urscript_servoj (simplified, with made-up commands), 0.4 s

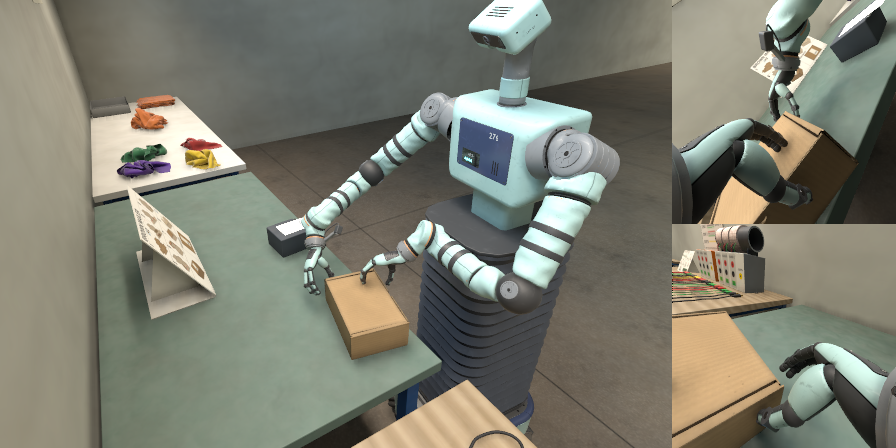R joints 32 34 -38 73 98 -51 8, 495 -118 844, -25 53 -81, 90 43 0, 55, tips 13 5 104, 18 73 105, 4 73 105. L joints 33 17 -75 106 11 -92 101, 358 -52 860, 25 -8 -96, -92 29 -26, 60, tips 12 -4 105, 18 -75 106, 3 -78 105. Torso joints 338. Base. Camera 807 742 1576, -33 -80 -50, -91 40 -4
right: servoj([0.5609, 0.5914, -0.6687, 1.2751, 1.7139, -0.8931, 0.1482])
right: rq_move(81)
right: set_thumb([0.013, 0.005, 0.104])
right: set_index([0.018, 0.073, 0.105])
right: set_middle([0.004, 0.073, 0.105])
left: servoj([0.5827, 0.3051, -1.3135, 1.8583, 0.1927, -1.6026, 1.7654])
left: rq_move(65)
left: set_thumb([0.012, -0.004, 0.105])
left: set_index([0.018, -0.075, 0.106])
left: set_middle([0.003, -0.078, 0.105])
set_torso([0.338])
set_base([0.000, 0.000, 0.0000])

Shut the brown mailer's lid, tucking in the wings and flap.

right: servoj([0.5616, 0.5906, -0.6684, 1.2729, 1.7150, -0.8937, 0.1470])
right: set_thumb([0.013, 0.006, 0.104])
right: set_index([0.017, 0.072, 0.105])
left: servoj([0.5818, 0.3052, -1.3168, 1.8479, 0.1893, -1.5904, 1.7664])
left: rq_move(72)
left: set_thumb([0.012, -0.003, 0.105])
left: set_index([0.018, -0.075, 0.105])
left: set_middle([0.003, -0.072, 0.105])
